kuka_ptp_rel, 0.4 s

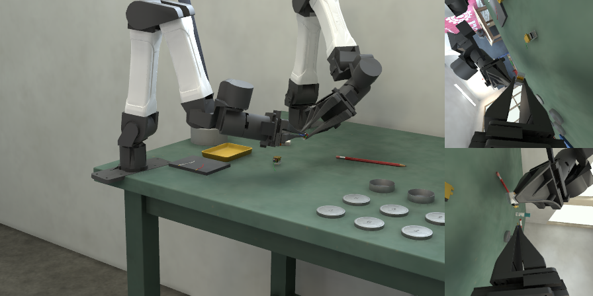R joints 25 6 157 -60 61 71, 346 -34 91, 56 80 -20, -7 28 96, 2. L joints 24 8 130 -3 35 17, 321 23 80, 4 -91 -41, 54 37 -76, 16. Camera 1432 -1308 522, -70 66 -27, 69 73 0

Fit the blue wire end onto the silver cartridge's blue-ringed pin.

R: PTP_REL {A1 5.21, A2 10.26, A3 2.92, A4 -19.53, A5 6.54, A6 5.23}
R: GRIP(0.0)
L: GRIP(12.4)
